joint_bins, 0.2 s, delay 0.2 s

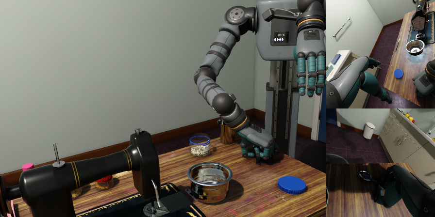R joints 39 25 -42 69 -102 81 110, 427 -88 -5, -10 -1 -99, -7 100 0, 12, tips 17 28 106, 17 67 107, 6 44 75, -10 40 66, -21 39 59. L joints 87 21 -75 100 53 -95 72, 496 12 252, 0 0 -100, -100 0 0, 96, tips 15 12 123, 21 -106 124, 4 -106 125, -13 -107 122, -28 -104 102. Torso joints 715. Camera 1282 -79 450, -89 -32 -31, -32 95 -7

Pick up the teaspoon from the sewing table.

128 128 128 128 128 128 128 18 128 132 128 129 124 128 128 128 128 128 128 128 128 128 128 128 128 128 128 128 128 128 255 128 128 128 128 128 128 128 128 128 128 128 128 128 128 128 128
